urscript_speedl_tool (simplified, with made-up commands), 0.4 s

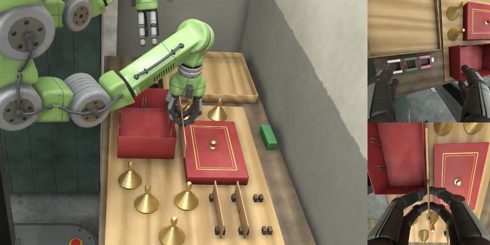R 84 835 1103, -2 100 2, 100 2 9, 0, tips 18 -6 145, 18 6 146, -18 6 146, -18 -6 146. L -24 803 1478, 17 95 -27, -3 -27 -96, 126, tips 18 74 147, 18 -74 147, -18 -74 147, -18 74 147. Base. Camera 1762, 7 61 79, 99 -11 0

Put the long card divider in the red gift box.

right: speedl(in_tool([0.173, -0.155, 0.007, -0.02, 0.01, 0.00]), a=5)
right: rq_move(255)
right: set_thumb([0.000, 0.000, 0.000])
right: set_index([0.000, 0.000, 0.000])
right: set_middle([0.000, 0.000, 0.000])
right: set_ring([0.000, 0.000, 0.000])
left: speedl(in_tool([0.000, 0.000, 0.000, 0.00, 0.00, 0.00]), a=5)
left: rq_move(0)
left: set_thumb([0.000, 0.000, 0.000])
left: set_index([0.000, 0.000, 0.000])
left: set_middle([0.000, 0.000, 0.000])
left: set_ring([0.000, 0.000, 0.000])
set_base([0.000, 0.000, 0.000])
